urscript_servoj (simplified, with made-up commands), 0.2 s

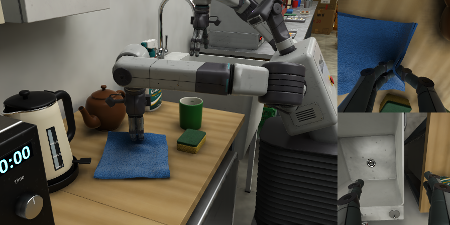R joints 157 15 -82 94 129 -103 -4, 544 42 191, 0 0 -100, 0 100 0, 126, tips 0 -75 146, 12 74 147, -12 74 147. L joints 46 115 -20 83 -59 90 -78, 539 604 50, 6 -12 -99, 44 -89 13, 1, tips 0 14 147, 12 -5 148, -12 -4 148. Torso joints 25. Camera 95 1353 501, 38 -83 -40, -91 -41 0
right: servoj([2.7345, 0.2535, -1.4369, 1.6389, 2.2513, -1.7896, -0.0614])
right: rq_move(0)
right: set_thumb([0.000, -0.075, 0.146])
right: set_index([0.012, 0.074, 0.147])
right: set_middle([-0.012, 0.074, 0.147])
left: servoj([0.8058, 2.0098, -0.3546, 1.4546, -1.0279, 1.5757, -1.3672])
left: rq_move(252)
left: set_thumb([0.000, 0.014, 0.147])
left: set_index([0.012, -0.005, 0.148])
left: set_middle([-0.012, -0.004, 0.148])
set_torso([0.025])

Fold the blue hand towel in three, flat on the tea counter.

right: servoj([2.7336, 0.2532, -1.4374, 1.6385, 2.2508, -1.7894, -0.0620])
left: servoj([0.8157, 2.0098, -0.3554, 1.4313, -1.0161, 1.5955, -1.3866])
left: rq_move(255)
left: set_thumb([0.000, 0.000, 0.141])
left: set_index([0.012, 0.004, 0.143])
left: set_middle([-0.012, 0.006, 0.143])
